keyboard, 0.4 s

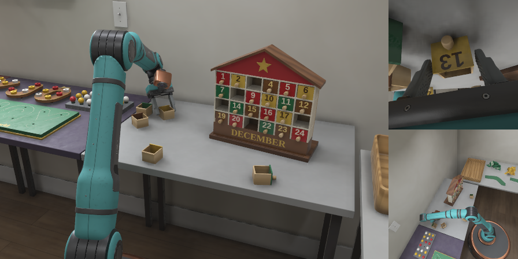R -120 643 1552, 29 79 -55, 88 0 47, 67. Base. Camera 671, 0 43 90, 100 -1 0

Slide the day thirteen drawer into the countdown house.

> r1 x20
